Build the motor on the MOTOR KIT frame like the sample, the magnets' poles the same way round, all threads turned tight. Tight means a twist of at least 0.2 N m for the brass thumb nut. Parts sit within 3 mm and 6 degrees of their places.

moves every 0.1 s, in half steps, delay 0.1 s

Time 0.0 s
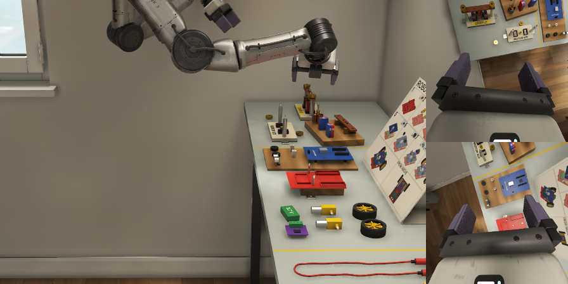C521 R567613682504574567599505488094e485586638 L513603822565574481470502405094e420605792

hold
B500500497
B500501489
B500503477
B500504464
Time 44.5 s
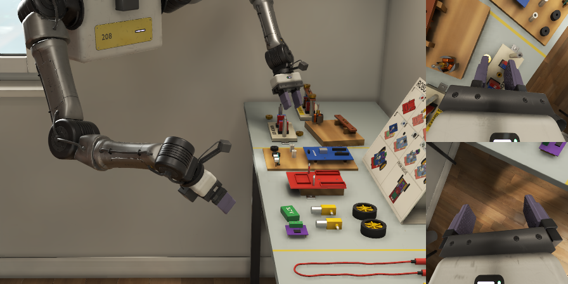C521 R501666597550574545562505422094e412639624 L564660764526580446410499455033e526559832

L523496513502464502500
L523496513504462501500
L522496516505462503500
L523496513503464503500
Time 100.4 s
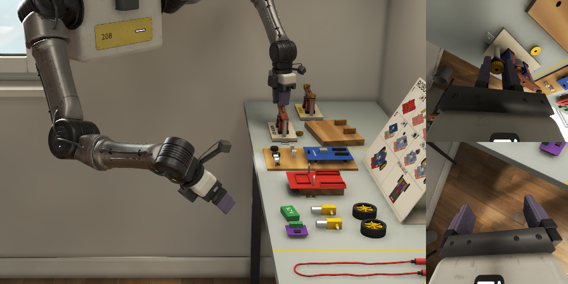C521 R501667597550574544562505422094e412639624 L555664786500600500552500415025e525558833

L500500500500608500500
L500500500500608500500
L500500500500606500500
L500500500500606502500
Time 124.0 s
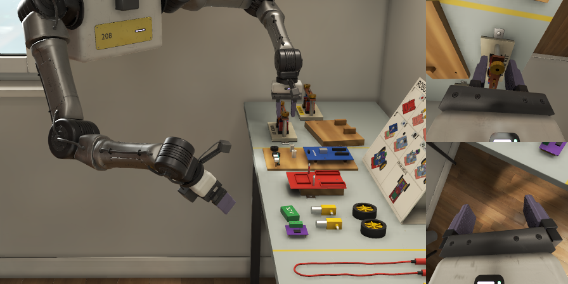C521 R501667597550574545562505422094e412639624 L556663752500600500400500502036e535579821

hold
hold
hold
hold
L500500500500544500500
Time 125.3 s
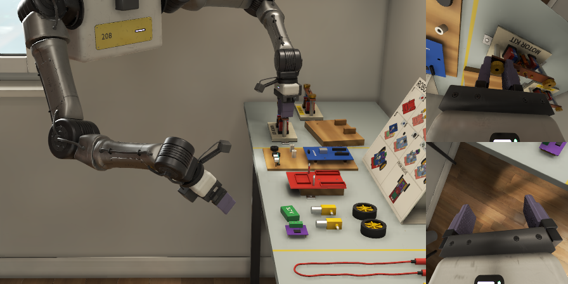C521 R501667597550574545562505422094e412639624 L556663752500600500474500596024e535579821

L500500500500608500500
L500500500500608500500
L500500500500608500500
L500500500500606500500
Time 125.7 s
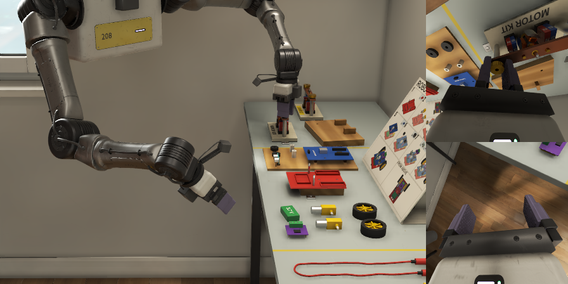C521 R501667597550574545562505422094e412639624 L556663752500600500558500582024e535579821

L500500500500606500500e503494497
L500500500500608500500
L502500500500608500500
L500500500500608500500
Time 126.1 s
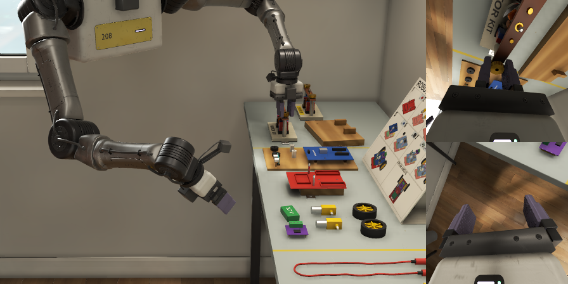C521 R501667597550574545562505422094e412639624 L556663752500600500598500518024e536578821

L500500500500606500500
L500500500500606500500
L502500500500608500500
L502500500500608500500
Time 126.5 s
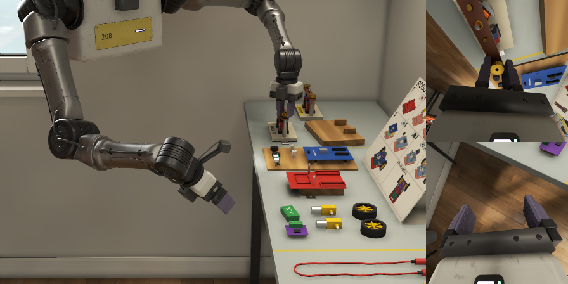C521 R501667597550574545562505422094e412639624 L556663752500600500583500444024e536578821

L502500500500608498500
L500500500500606498500
L500500500500606500500
L502500500500608500500
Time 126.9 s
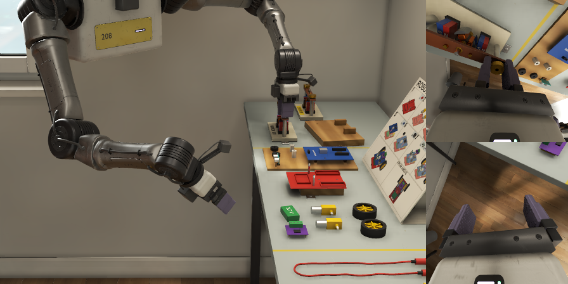C521 R501667597550574545562505422094e412639624 L556664752500600500519500402024e536578821

L502500500500608500500
L502500500500608500500
L502500500500608500500
L500500500500606500500
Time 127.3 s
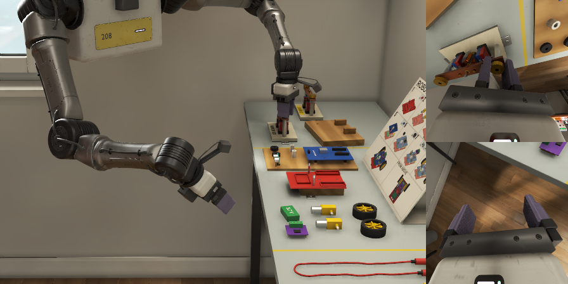C521 R501667597550574545562505422094e412639624 L556664752500600500444500417024e536578821

L502500500500600500512
L502500500500564500500
hold
L500500500500504500500
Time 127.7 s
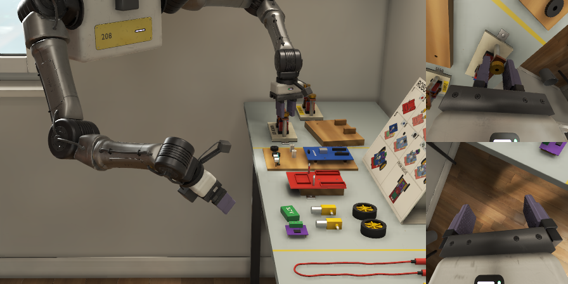C521 R501667597550574545562505422094e412639624 L556664752500600500408500460028e536578821

hold
hold
hold
hold
L500500500500456500500
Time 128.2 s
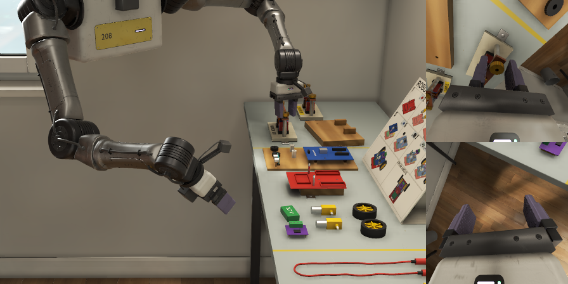C521 R501667597550574545562505422094e412639624 L556664752500600500408500462036e536578821

L500500500500412500500
L500500500500394500500
L500500500500394500500
L500500500500394500500
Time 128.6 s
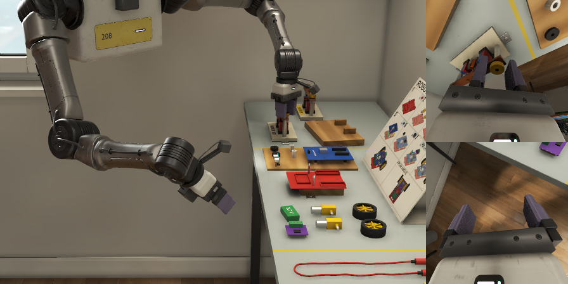C521 R501667597550574545562505422094e412639624 L556664752500600500438500422036e536578821

L500500500500392500500e502494500
L500500500500392500500
L502500500500394500500
L500502500500394500500
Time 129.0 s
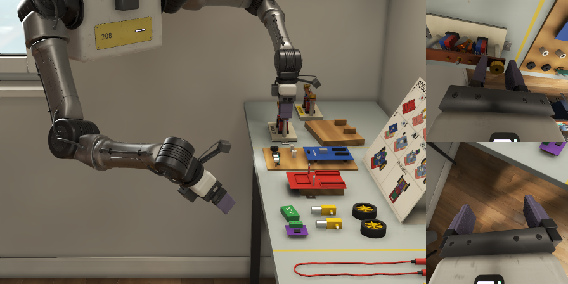C521 R501667597550574544562505422094e412639624 L556663752500600500511500401036e536577821

L498500500500394500500
L500500500500392500500
L500500500500392500500
L500500500500394500500
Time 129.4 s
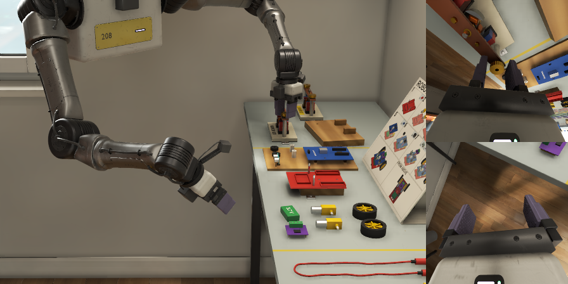C521 R501667597550574545562505422094e412639624 L556664752500600500578500437036e536578821

L500500500500394500500
L500500500500392500500
L500500500500392500500
L500500500500394500500
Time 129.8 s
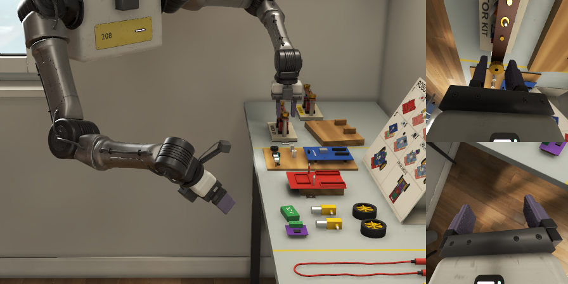C521 R501667597550574545562505422094e412639624 L556664752500600500600500510036e536578821

L500500500500394500500
L500500500498392500500
L500500500498392500500
L500500500500394500500
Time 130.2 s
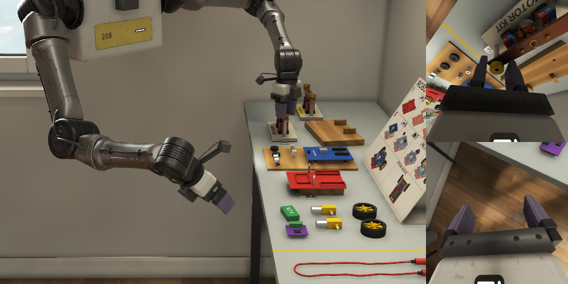C521 R501667597550574545562505422094e412639624 L556664752500600500564500577036e535578821

L500500500500394500500
L500500500500394500500
L500500500500394500500
L500500500500392500500e503494497
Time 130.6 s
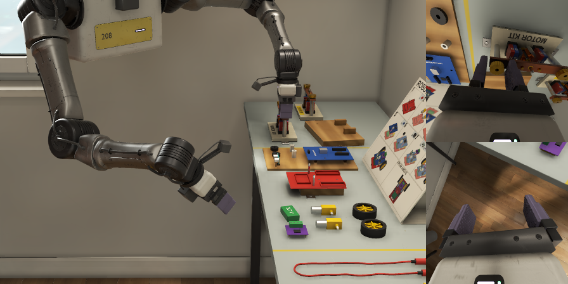C521 R501667597550574544562505422094e412639624 L556664752500600500501500600036e535579821

L500500500498392500500
L502498500498392500500
L500500500500394502500
L498500500500394500500
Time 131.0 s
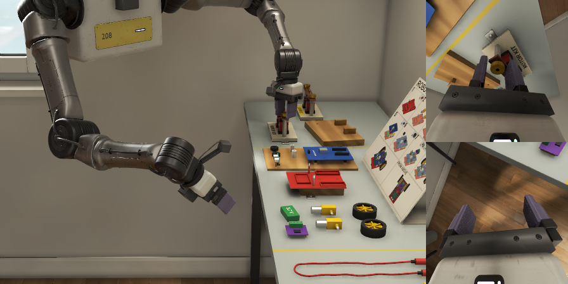C521 R501667597550574544562505422094e412639624 L556664752500600499423501564036e536578821

L500500500500400500500
L500500500500436500500
L500500500500476500500
hold
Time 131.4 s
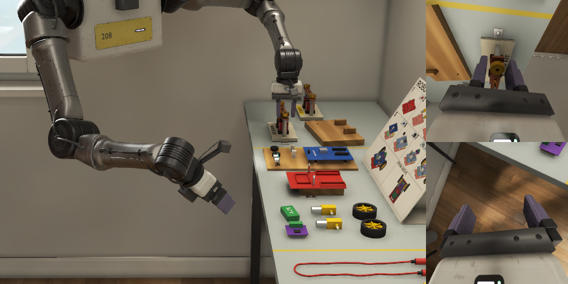C521 R501667597550574545562505422094e412639624 L556664752500600500400500504036e536578821

L500500500500500500464
hold
hold
hold
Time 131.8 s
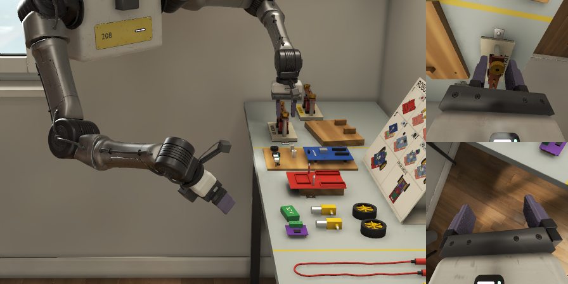C521 R501667597550574545562505422094e412639624 L556664752500600500400500502034e535578821

hold
hold
hold
hold
L500500500500544500500
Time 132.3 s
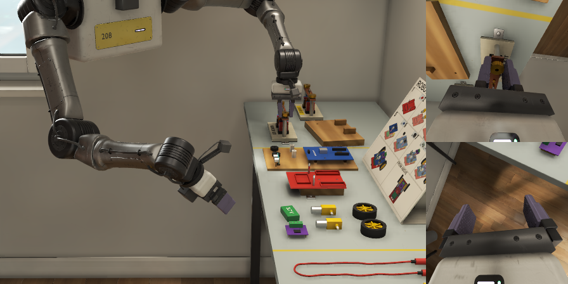C521 R501667597550574545562505422094e412639624 L556664752500600500400500502025e535578821

L500500500500588500500
L500500500500606500500
L500500500500606500500
L500500500500606500500
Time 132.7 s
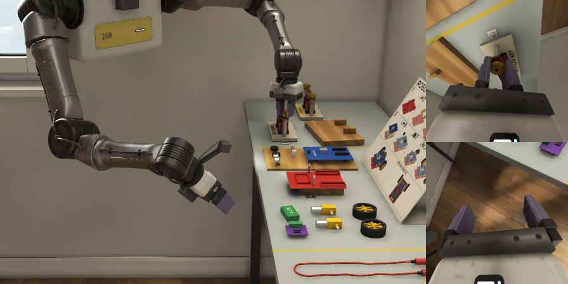C521 R501667597550574545562505422094e412639624 L556664752500600500419500558025e535578821

L500500500500606500500
L500500500500608500500
L500500500500608500500
L500500500500608500500
